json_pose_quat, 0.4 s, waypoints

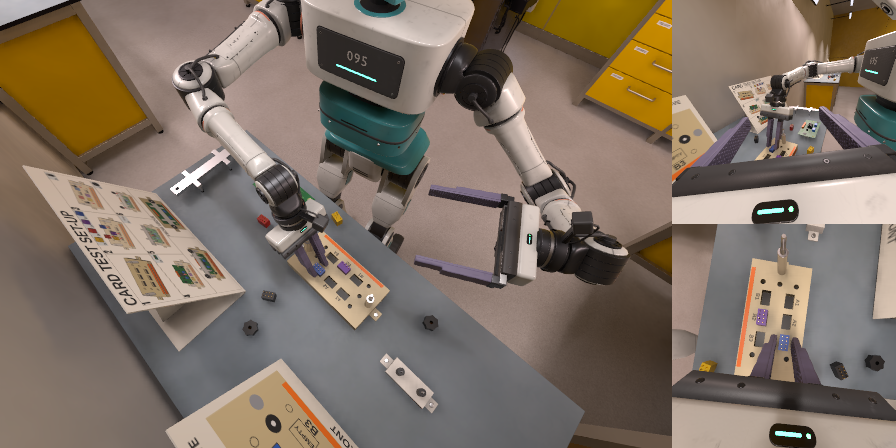R 480 110 55, 8 35 -93, 98 -20 1, 27. L 374 288 282, 26 -96 -11, -96 -27 10, 128. Base. Camera 679 283 754, -40 -25 -88, -54 84 1
{"right": {"position": [0.480, 0.110, 0.055], "rotation": [0.113, -0.762, -0.622, -0.142], "gripper": 0.027}, "left": {"position": [0.374, 0.288, 0.282], "rotation": [0.433, 0.613, -0.423, 0.508], "gripper": 0.128}, "base": [0.000, 0.000, 0.000]}

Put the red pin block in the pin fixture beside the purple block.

{"right": {"position": [0.475, 0.080, 0.124], "rotation": [0.116, -0.764, -0.618, -0.142], "gripper": 0.040}, "left": {"position": [0.375, 0.288, 0.282]}}
